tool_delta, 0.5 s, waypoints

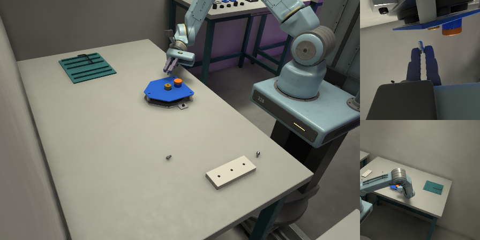R -18 470 882, -33 33 -88, 94 0 -35, 8. Base. Camera 543, 4 62 78, 100 -6 0

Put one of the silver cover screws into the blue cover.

R521514482487485497492 B500500500
